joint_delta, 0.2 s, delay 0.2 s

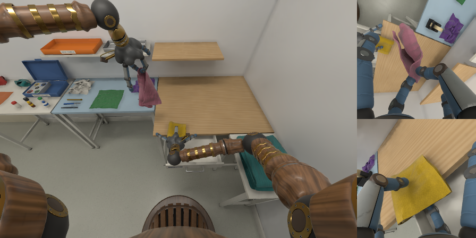R joints 27 51 -125 101 -17 -87 -70, 635 15 798, 87 -3 -50, -50 2 -87, 57, tips 0 -38 178, 143 0 160, 0 38 179, -146 0 157. L joints 53 109 -88 108 -85 68 128, 743 204 1263, 36 -12 -93, 35 94 1, 0, tips 0 11 176, 116 0 177, 1 -9 175, -115 0 177. Torso joints 420. Base. Head 0 52. Camera 112 2 1658, 61 0 -79, 0 -100 0

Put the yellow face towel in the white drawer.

R499498503502501493499489t500505501i503500497m500493500r500500500 L500500500500500500500501t500480485i500500500m499529477r500500500 E500500
